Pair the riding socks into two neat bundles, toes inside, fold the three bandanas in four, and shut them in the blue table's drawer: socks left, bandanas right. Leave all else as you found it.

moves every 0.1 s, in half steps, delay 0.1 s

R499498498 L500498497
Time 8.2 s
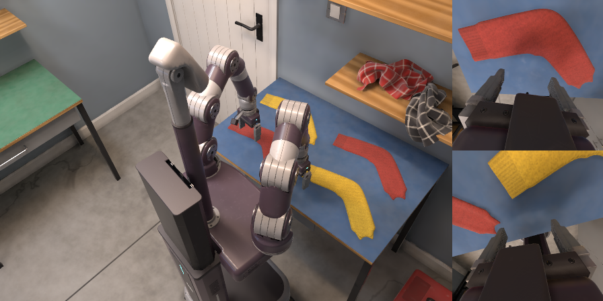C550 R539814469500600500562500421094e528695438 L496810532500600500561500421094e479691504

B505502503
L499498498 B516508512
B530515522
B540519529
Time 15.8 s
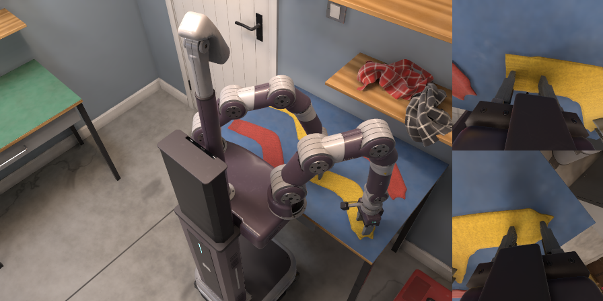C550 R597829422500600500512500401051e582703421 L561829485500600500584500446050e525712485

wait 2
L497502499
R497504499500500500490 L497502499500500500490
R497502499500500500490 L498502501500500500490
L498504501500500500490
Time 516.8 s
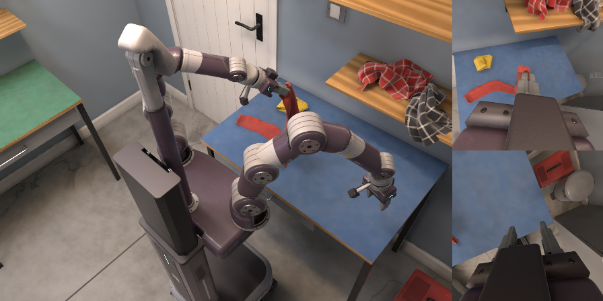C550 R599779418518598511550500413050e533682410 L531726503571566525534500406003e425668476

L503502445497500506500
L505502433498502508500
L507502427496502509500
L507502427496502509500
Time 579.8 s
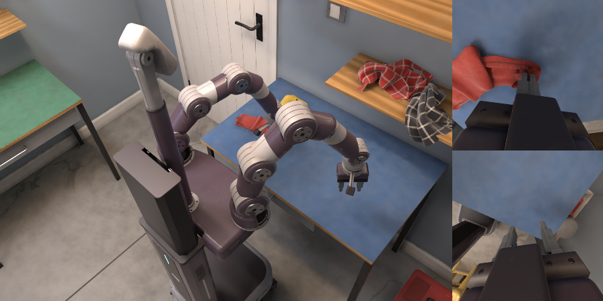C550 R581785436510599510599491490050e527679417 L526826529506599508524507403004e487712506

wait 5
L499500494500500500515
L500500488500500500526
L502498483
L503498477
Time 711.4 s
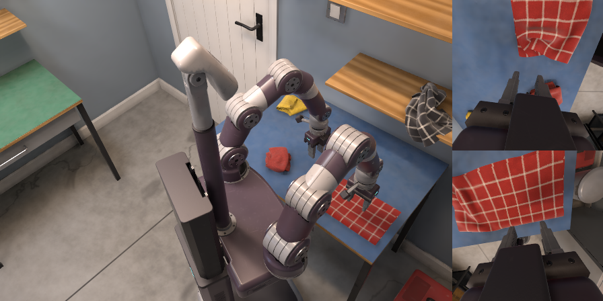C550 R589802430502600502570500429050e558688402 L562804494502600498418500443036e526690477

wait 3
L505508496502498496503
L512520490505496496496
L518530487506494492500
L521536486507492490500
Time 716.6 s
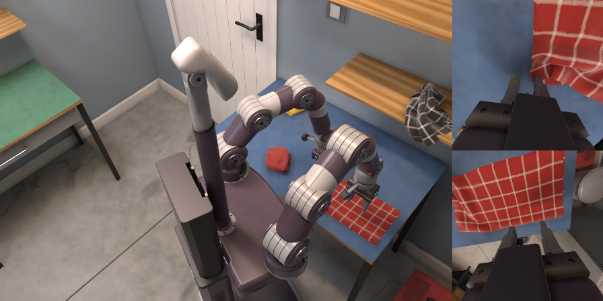C550 R589802430502600502570500429050e558688402 L574828496512599506424513437031e539709479

hold
L501500503
hold
hold
L500486500
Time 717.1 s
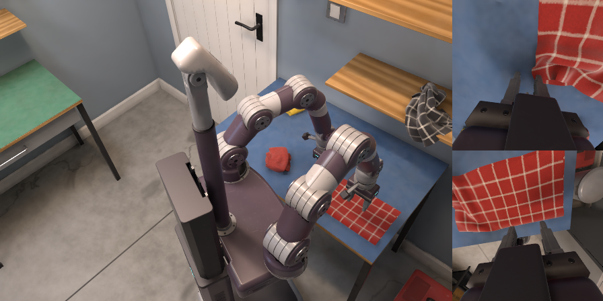C550 R589802430502600502570500429050e558688402 L575828497513599506424514437031e539709480

L500474500500500500505
L498468499500508500500
L495470497499518502500
L493472496500524504500
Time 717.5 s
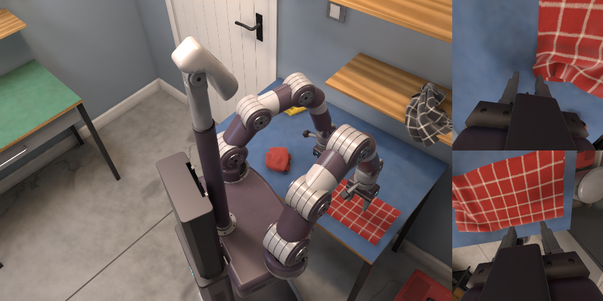C550 R589802430502600502570500429050e558688402 L575823497513599506421514440036e537704479

L491478495500526504503
L488480494500526504500
L484482492499528506503
L481484493499528506500
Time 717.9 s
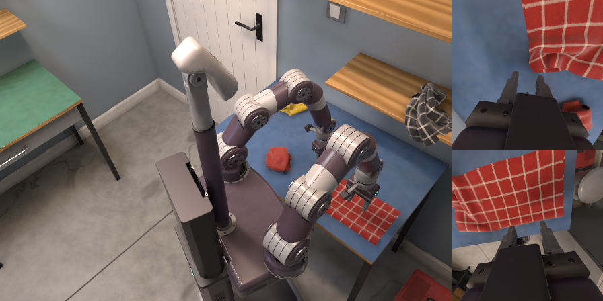C550 R589802430502600502570500429050e558688402 L573818496510599503411510457042e534701478

L478488491500528504503
L478492491500526504500
L480494492500522504500
L481496493501516503500
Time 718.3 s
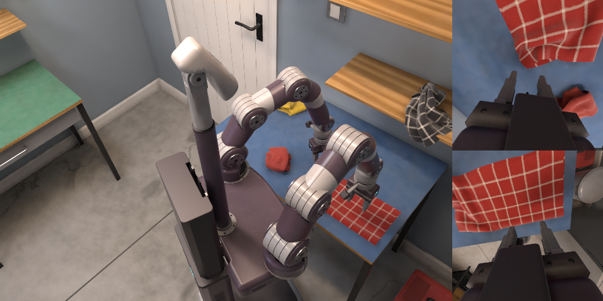C550 R589802430502600502570500429050e558688402 L569816494507600501403507476045e533699478

L488498494499510502500
L493498496499506502500
L496498498500502500504
hold
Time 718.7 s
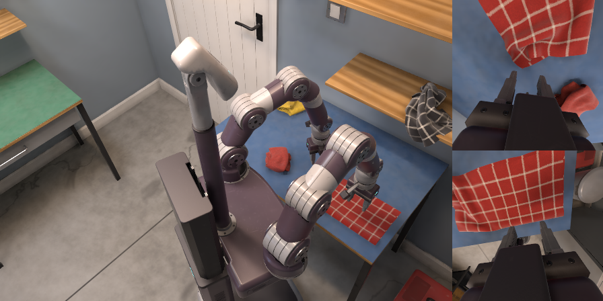C550 R589802430502600502570500429050e558688402 L566816494505600501402506483046e532698478

L500498500500500500497
hold
hold
hold
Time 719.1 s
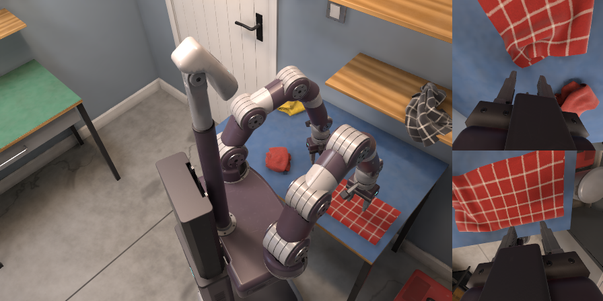C550 R589802430502600502570500429050e558688402 L566816494506600501402506483046e532698478

R486500506 L499496497500506500500
R469504516501500498503 L499494497500512500500
R454506523500500496500 L499494497500520500500
R444508529500500496495 L496494498498526499500
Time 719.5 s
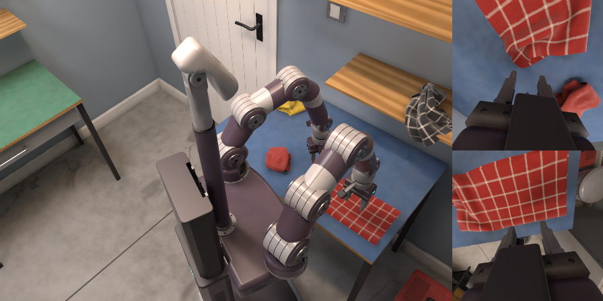C550 R585803433503600502570499429053e555687404 L567815493505600500401505489046e532698478

R443510536502500496500 L499496497498526499500
R445512537502500496500 L499496497498526499500
R445514537 L500496496498528499500
R446514539501500498500 L500496496500528500500
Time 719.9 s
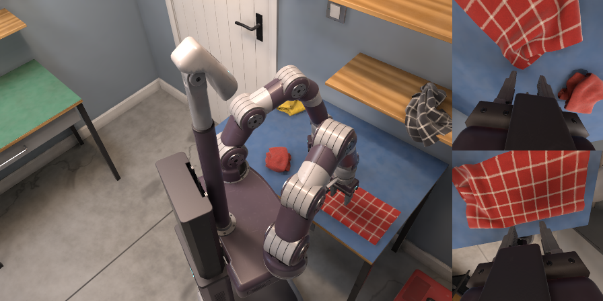C550 R573805440507600502570497429048e548688411 L567815493506600498401506509046e531698478

R449514541500500496500 L499498497500526500500
R451514542500500496500 L499498497498526499504
R452514545502500496500 L502498496498526499500
R451516547502500496500 L503500495499526497497
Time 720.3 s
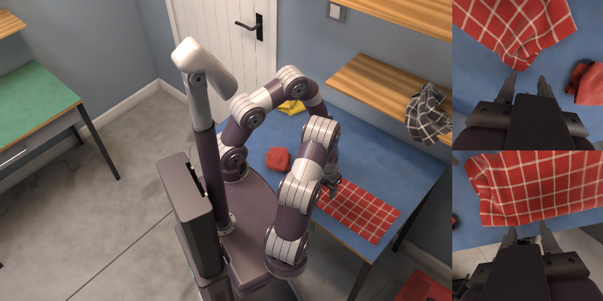C550 R562809450510600502570494429048e541692418 L567814493505600496405506529050e531698478

R450516553500500496500 L504502493499524497500
R449516559497500496500 L504504493497524496500
R452516561497500496500 L504508493498524495500
R458518555497500496500 L504510493498522495500
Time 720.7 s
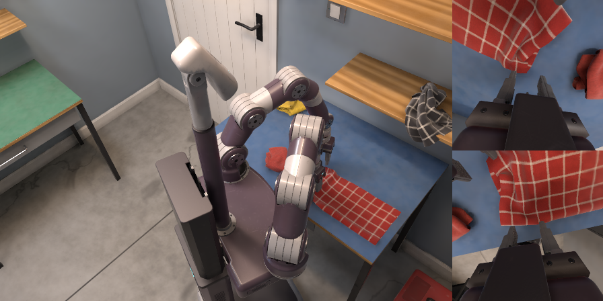C550 R551812462513599500570491429048e533698426 L568816492506600493412509547047e532699479

R471524539500498496500 L504512493500520496500
R482530522500498496500 L503518495500518496500
R491540509 L502530496499512497500
R497546501 L499538497
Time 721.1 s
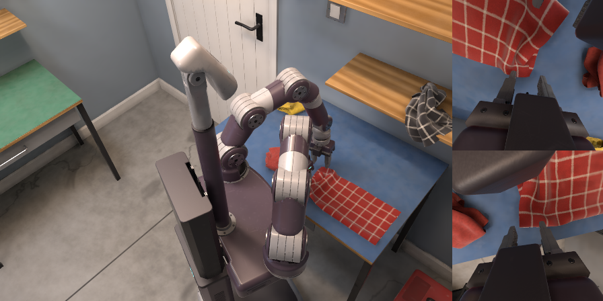C550 R546818470516599499570487429048e530705432 L569820491508599492420512559047e534703480

R501542498 L498536499
R501530498 L498526499
R499514497 L499512497
hold
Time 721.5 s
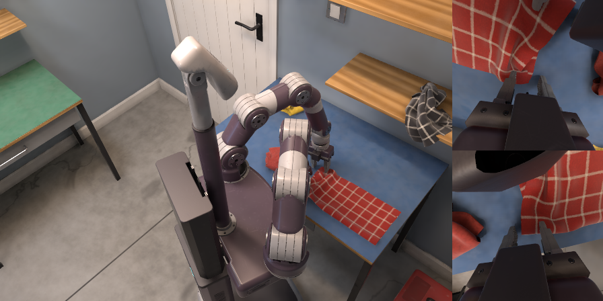C550 R546827470516599499570487429048e530711435 L569827491508599491421512560047e536708481

hold
L498498499
hold
hold
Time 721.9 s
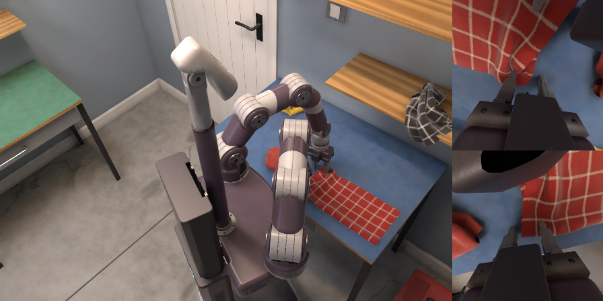C550 R546827470516599499570488429048e530711435 L569827491509599491421512560047e536708481

L501498498
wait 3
R499502497 L504500493
L507502490
hold
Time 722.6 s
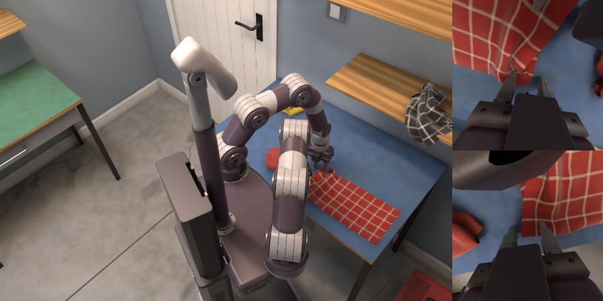C550 R546827470516599499570488429048e530711435 L569827490508599491421512560047e536709480

R498500499 L502498496
R498500499
hold
hold
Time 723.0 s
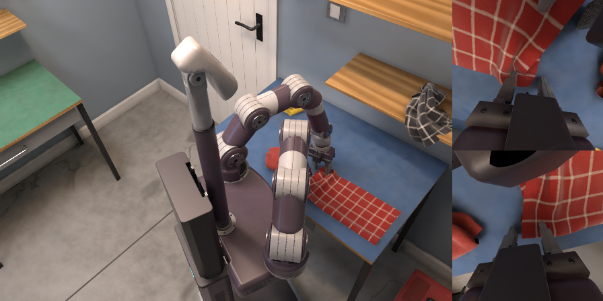C550 R546828470516599499570488429048e530711435 L570828490509599491421512560047e537709480

L499498497
hold
R499500497 L499502497
R501502498 L499504497
R501502498 L499504497
R501502498 L499506497
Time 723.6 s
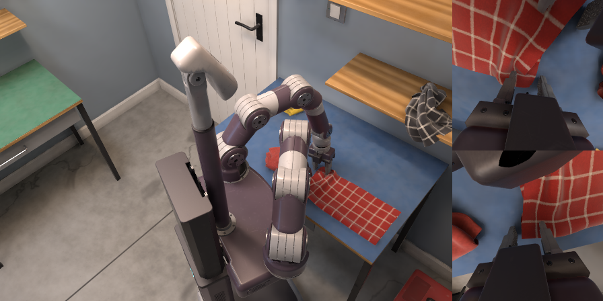C550 R546828470516599499570488430048e530712435 L570828490509599492421512560047e537709480

R501504498 L499508497
R501504498
R501506498
R501504498
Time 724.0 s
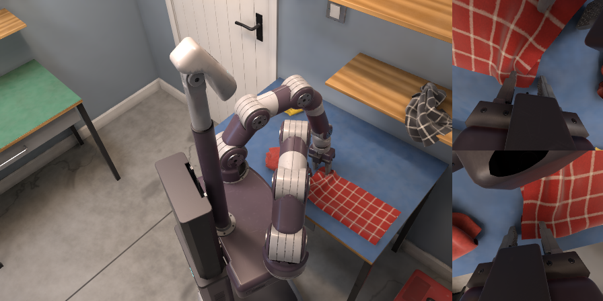C550 R546828470516599499570488430048e531712435 L570828490508599492421511560047e537709480

L499506497
R501502498
hold
R501502498498502499492 L499506497498500499494
R502502496 L503506495
R504504493500500500491 L506504492498500499493
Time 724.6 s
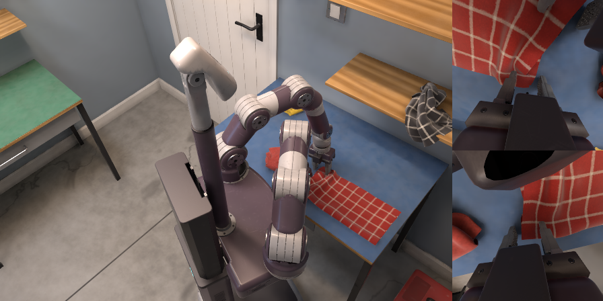C550 R546828470516599499570488429040e531712435 L570828490508599493421511560041e537709480

R506502492 L509504491
R507502490501500498490 L509504491498500499492
R507502490499500497490 L509504491
R506502492498500499494 L509504491496500498493
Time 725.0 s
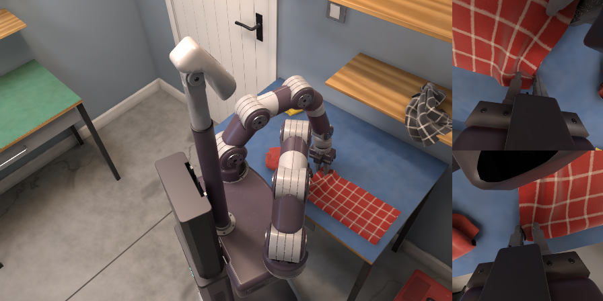C550 R547829469516599499570488429024e531712435 L571829489508599493420511560027e538710479

R506502492 L509504491
R506502492500500500492 L509504491498500499490
R509502491 L511504492498502499490
R507502490501500498496 L509504491498500499493
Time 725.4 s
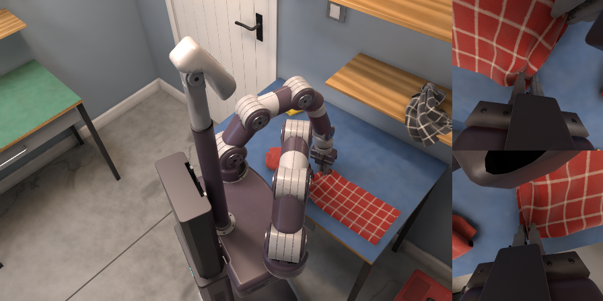C550 R548829468515599499570488429012e533711434 L572829488508599492420511559015e539710479

R506502492 L509504491
R504502493 L508504493501500498493
R504504493 L508504493501500498493
R504504493 L508504493498500499494
